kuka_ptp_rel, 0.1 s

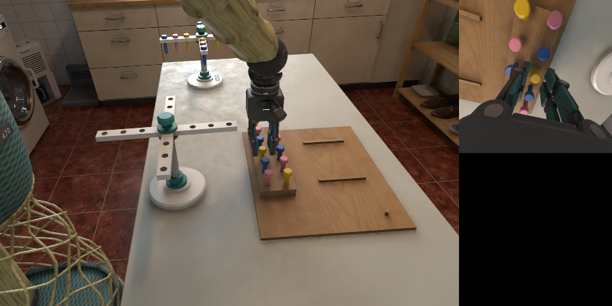R joints 126 6 38 94 -46 -51 146, 760 43 86, 1 0 -100, -100 3 -1, 30. Torso joints 589. Base. Camera 624 -602 573, 6 78 -62, 99 -10 -2

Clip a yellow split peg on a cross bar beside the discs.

PTP_REL {A1 0.02, A2 -0.04, A3 -0.01, A4 0.06, A5 0.02, A6 0.04, A7 0.06}
GRIP(0.0)
